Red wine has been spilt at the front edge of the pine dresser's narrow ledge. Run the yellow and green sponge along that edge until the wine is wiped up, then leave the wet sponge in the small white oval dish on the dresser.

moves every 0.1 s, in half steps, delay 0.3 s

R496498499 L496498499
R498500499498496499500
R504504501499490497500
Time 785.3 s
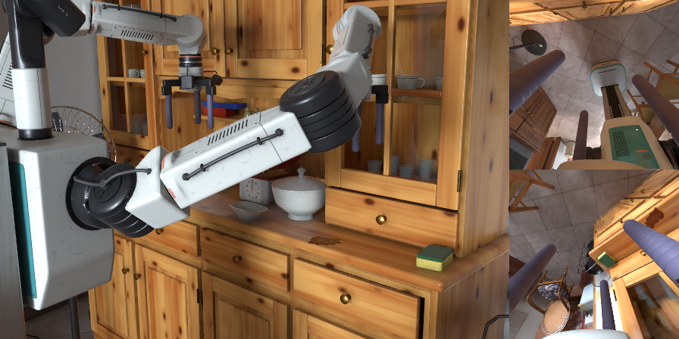C512 R553553562500600500419500559116e524524475 L453552642500600500581500441116e365480597

R512514503497480493500 L493498500
R519524503495466490500 L490498501
R526530505493454488500 L487498501500502500500
R534536506493448486500 L486500503
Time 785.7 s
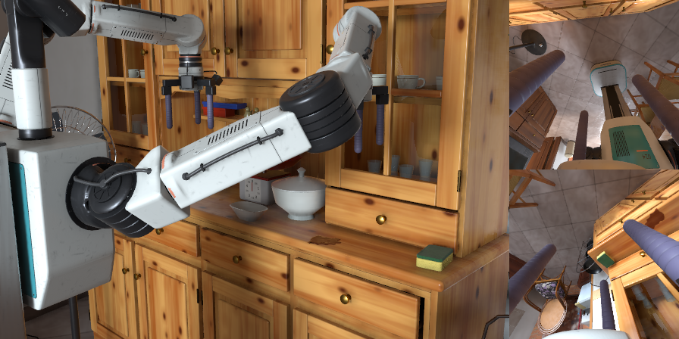C512 R554555563501600499416501554116e524524475 L453552642500600500581500441116e365480597

R538540508493444486500 L484500502500504500500
R536540507493444486500 L480498501
R536540507492444483500 L477498502500504500500
R535538509492444483500 L476498504
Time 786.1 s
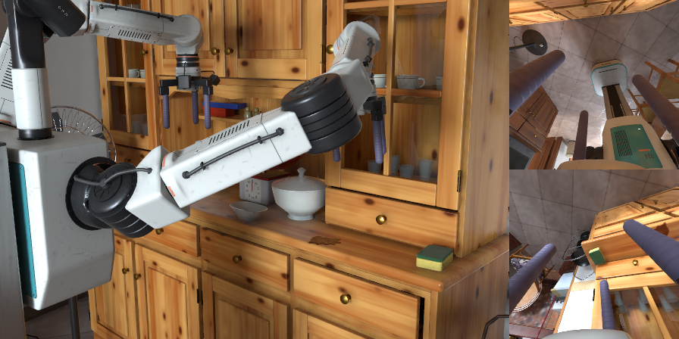C512 R561563564512599496403512521116e524525476 L450552642500600500580500440116e363480597

R534538510493444486500 L473498504500504500500
R537540510493444486500 L471498505500506500500
R537540510494442484500 L468498505500506500500
R536538511492444483500 L466498504500506500500
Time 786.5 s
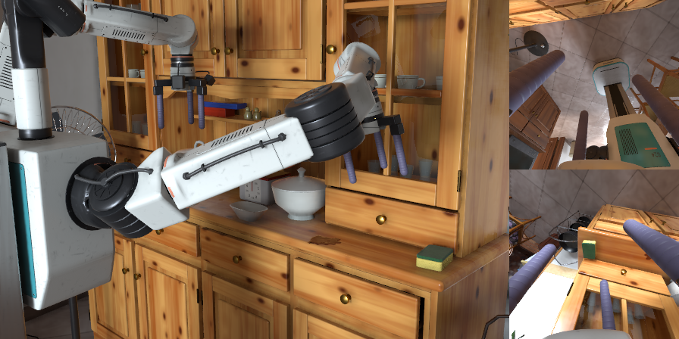C512 R570572566524597498406523476116e526528475 L446552643500600500578500438116e359479597

R534538510492444483500 L465498506500506500500
R533538512493444486500 L465498506500506500500
R536538511493444486500 L465500506500504500500
R536538511494444484500 L468500505500504500500
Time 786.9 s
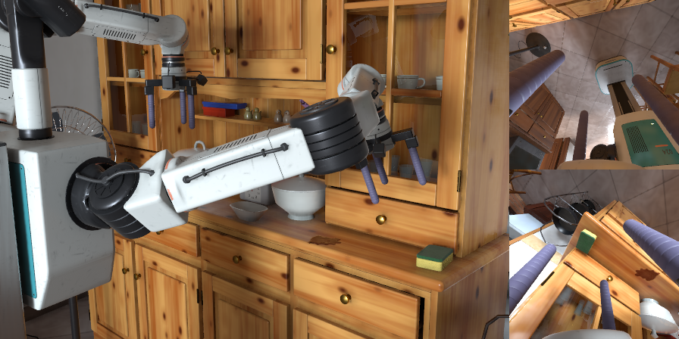C512 R579582569535593505429530437116e527533472 L440552644500600500575500434116e354479597

R533540512494444484500 L471498505500504500500
R531538511493444486500 L475498502500504500500
R533540512493442486500 L476498504500504500500
R532540514494442484500 L478498505500504500500e485506512
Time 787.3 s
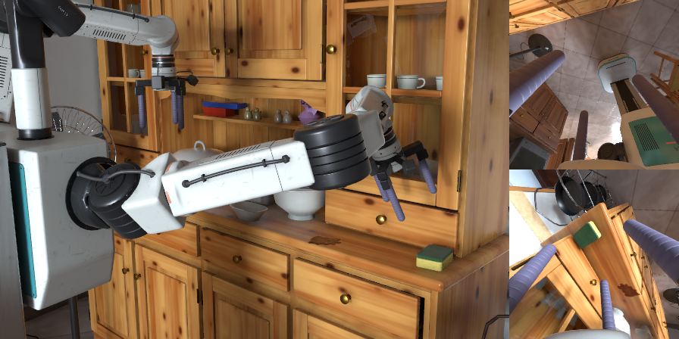C512 R587591571541590516467531411116e528539469 L433552646500600500573500431116e347478598

R534544517494444484500 L481498504500504500500
R536546526494446484500 L483500501
R534546529494454487500 L486498500500502500500
R530544531497466491500 L489498502
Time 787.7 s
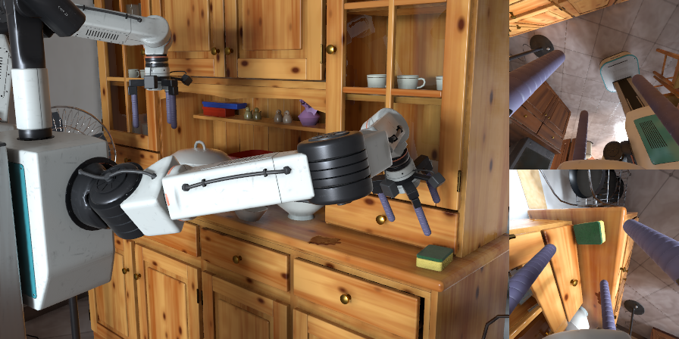C512 R595601574541587529512527404116e529544466 L428552647500600500570500429116e342479598

R522532529497478493500 L489498502
R511520519498488496500
R503506509501494498500
hold
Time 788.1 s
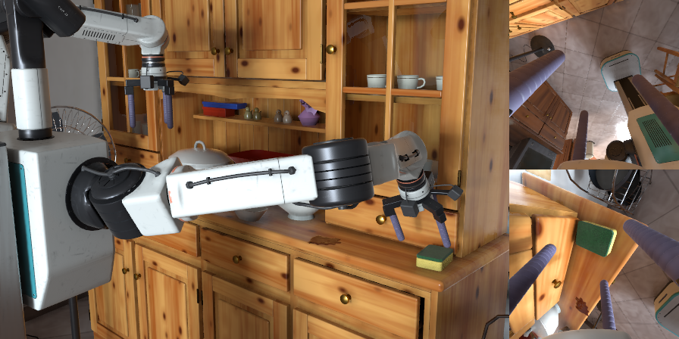C512 R603612581537585538544520412116e530547470 L426552647500600500569500428116e340479599

hold
R496498499
hold
hold
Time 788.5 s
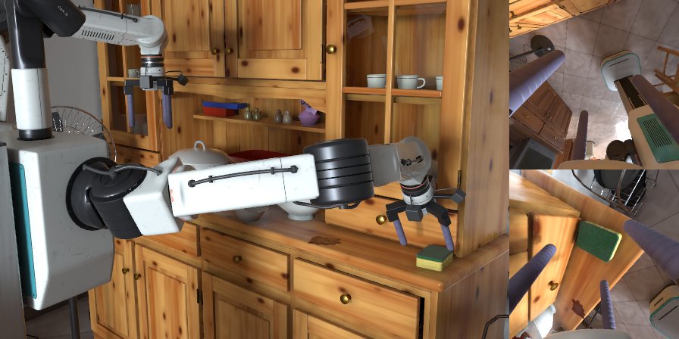C512 R604614583536585539548519414116e531548473 L426552647500600500569500428116e339479599

L496500499
R494494498 L494498498
hold
R496494499
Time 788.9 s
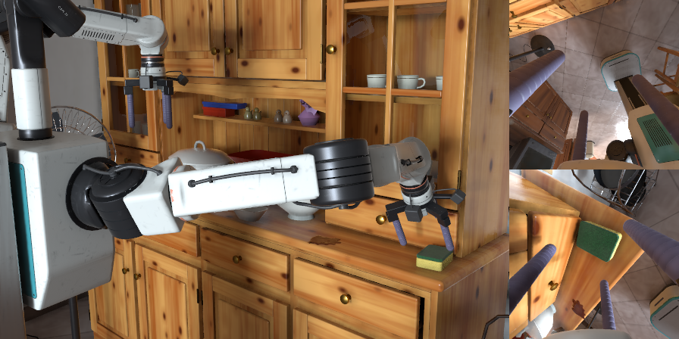C512 R604614583536585539548519414116e531548473 L426552647500600500569500428116e340479599

R497496501
hold
R497498501498500499496
R501504503
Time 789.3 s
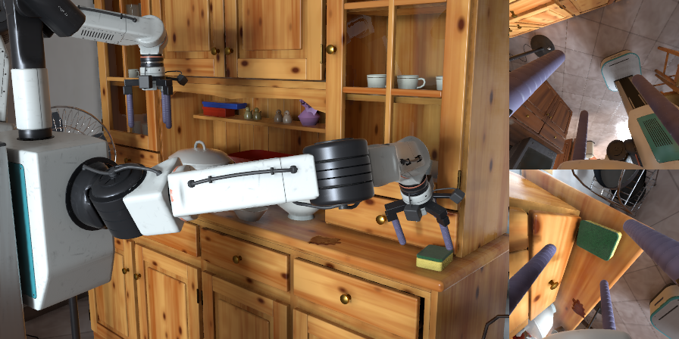C512 R604614583536584539548519414116e531548473 L425552647500600500569500428116e339479599

R506512506500500500487
R511526512
R517538518499500497496
R516540520
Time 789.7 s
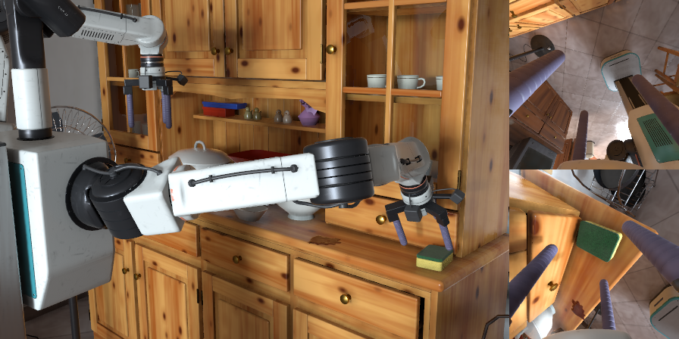C512 R604615584536585539548519414107e531548474 L425552647500600500569500428116e339479599

R512534518500502500484
R508524513
R505514508501500498500
R501506503
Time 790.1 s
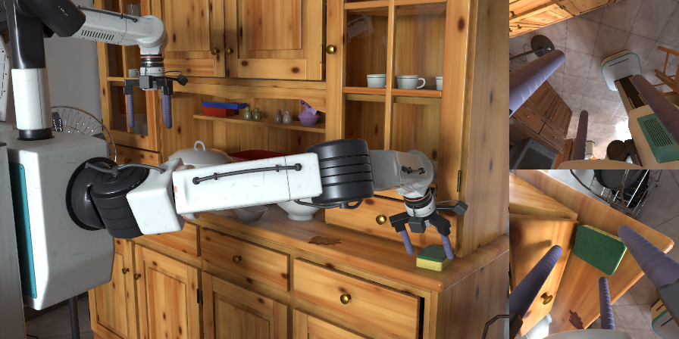C512 R608623588537585538548518414092e532550480 L426552647500600500569500428116e339479599

L496498499
hold
R497494501500500500475
hold
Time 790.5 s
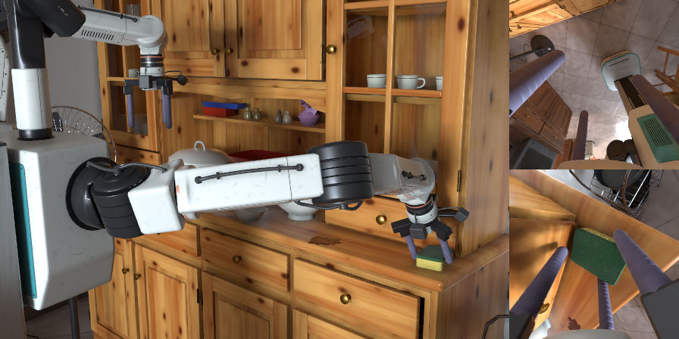C512 R610627589537585538547518414082e533551484 L425552647500600500569500428116e339479598

hold
hold
hold
hold
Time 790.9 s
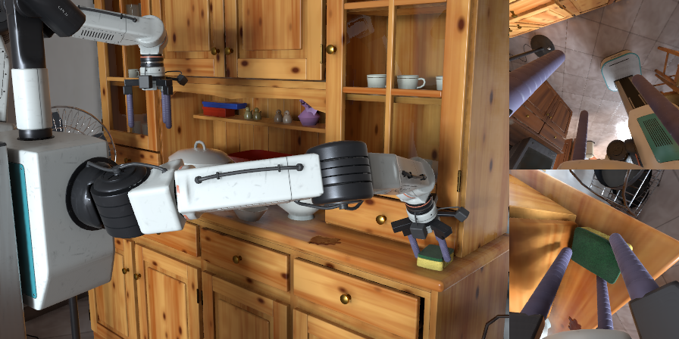C512 R610627590537585538547518414060e533551484 L425552647500600500569500428116e339479599

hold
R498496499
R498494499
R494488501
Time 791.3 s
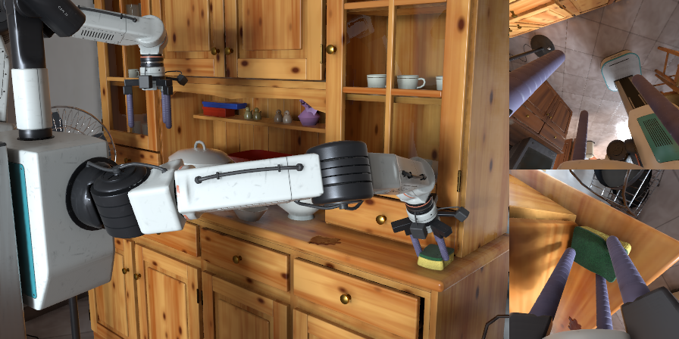C512 R610627589537585538547518414058e533551484 L425552647500600500569500428116e339479599

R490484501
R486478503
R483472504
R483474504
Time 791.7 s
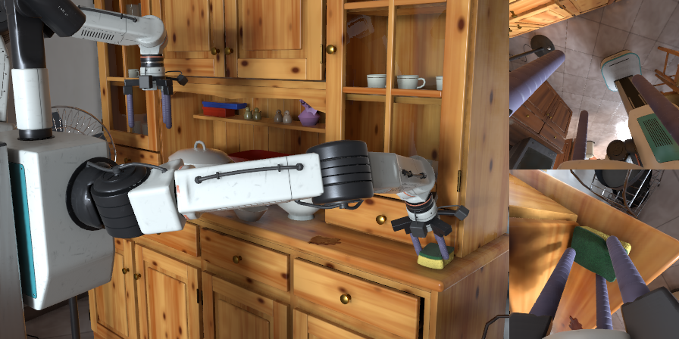C512 R609625590537585539547518414059e533551484 L425552647500600500569500428116e339479599

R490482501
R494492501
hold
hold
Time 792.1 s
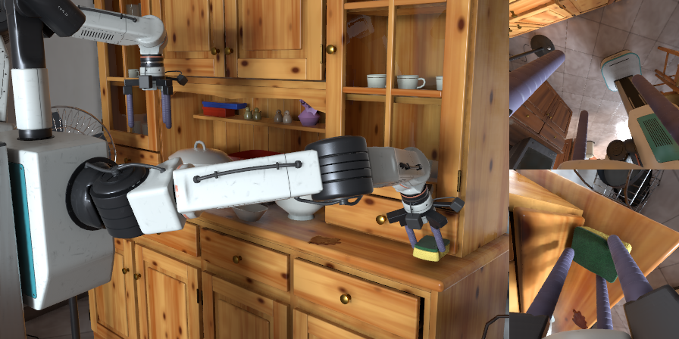C512 R607621590537584539547518414062e533549483 L425552647500600500569500428116e339479599

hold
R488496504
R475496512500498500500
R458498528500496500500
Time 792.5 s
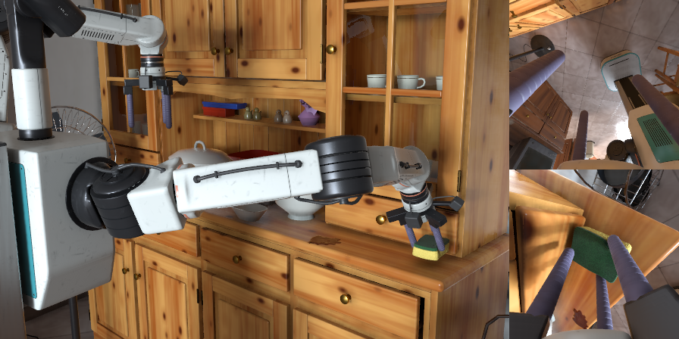C512 R607621591537585538547518414060e532549483 L425552647500600500569500428116e339479599

R443500539500496500500
R427502550500494500500
R418504556500494500500
R413504560500492500500
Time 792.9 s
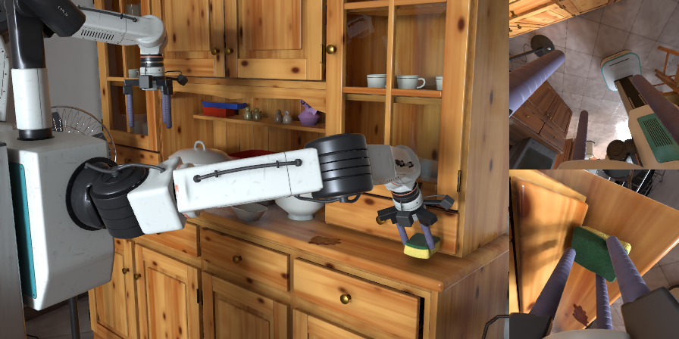C512 R600621595536585539549519415058e532548484 L425552647500600500569500428116e339479599

R411504559500492500500
R414504559500494500500
R418506556502494501500
R432514549502494501500
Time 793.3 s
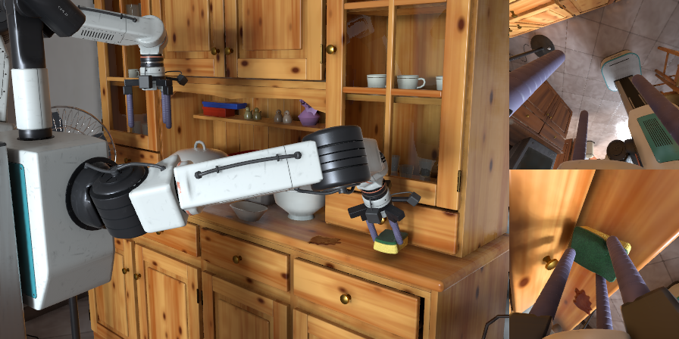C512 R582622608534585541553518418058e532546489 L425552647500600500569500428116e339479599

R448522540
R456518531
R460510524
R461502520
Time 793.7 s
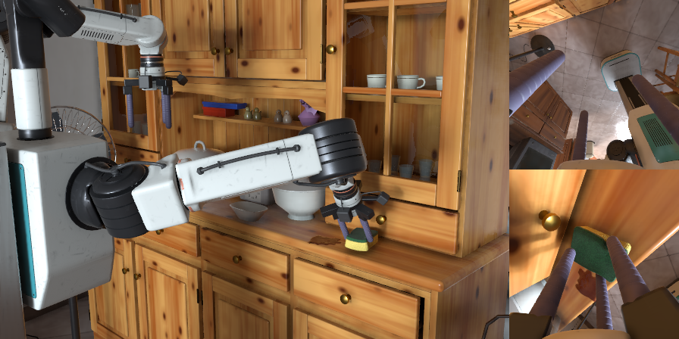C512 R568625619532585542556519420058e532544498 L425552647500600500569500428116e339479598

R461500520
R461498523
R461498523
R460498521
